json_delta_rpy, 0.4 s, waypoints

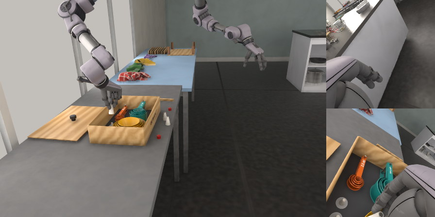R 122 -445 149, -1 2 -100, -42 91 2, 6, tips 15 35 124, 21 57 126, 5 56 126, -12 42 59, -27 39 54. L 331 400 210, 0 -1 -100, -100 0 0, 96, tips 15 10 123, 26 -104 125, 5 -104 125, -11 -40 66, -27 -38 59. Base. Camera 1106 -953 573, -71 59 -38, 65 76 -4

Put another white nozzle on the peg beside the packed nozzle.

{"right": {"position": {"x": -19.3, "y": -33.4, "z": -57.0}, "rotation": {"roll": -1.0, "pitch": -0.5, "yaw": 0.5}, "grip": 0.00, "thumb": {"thumb_x": 1.0, "thumb_y": 7.0, "thumb_z": -1.6}, "index": {"index_x": 0.0, "index_y": -4.6, "index_z": -1.5}, "middle": {"middle_x": 0.0, "middle_y": -2.7, "middle_z": -1.1}, "ring": {"ring_x": 0.1, "ring_y": 0.0, "ring_z": -0.1}, "little": {"little_x": 0.2, "little_y": -0.8, "little_z": -0.2}}, "left": {"position": {"x": 0.1, "y": 0.3, "z": 0.1}, "rotation": {"roll": 0.1, "pitch": 0.0, "yaw": 0.0}, "thumb": {"thumb_x": 0.1, "thumb_y": 0.5, "thumb_z": 0.1}, "index": {"index_x": -0.4, "index_y": -0.1, "index_z": 0.4}, "middle": {"middle_x": 0.0, "middle_y": 0.7, "middle_z": 0.0}, "ring": {"ring_x": 0.0, "ring_y": 0.0, "ring_z": 0.1}, "little": {"little_x": -0.1, "little_y": 0.0, "little_z": 0.1}}, "base": {"forward": -0.1, "left": 0.2, "turn_left": 0.0}}
